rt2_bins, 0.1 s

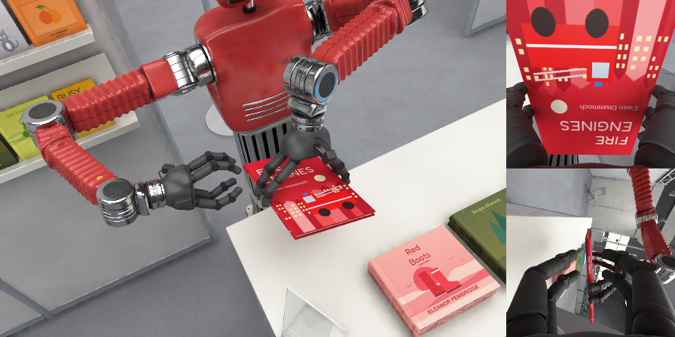R 436 -243 217, 4 97 -24, -20 25 95, 35, tips 18 -26 147, 18 25 146, -18 25 146, -18 -25 146. L 529 -125 199, 20 -24 -95, -3 -97 24, 126, tips 18 90 136, 18 -92 135, -18 -92 135, -18 91 135. Camera 972 -319 842, -64 15 -75, 40 90 -16

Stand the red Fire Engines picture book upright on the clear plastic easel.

0 129 133 126 129 127 129 183 128 128 128 128 128 128 128 128 128 128 128 128 128 128 128 128 128 128 0 128 128 128 128 128 128 128 128 128 128 128 128
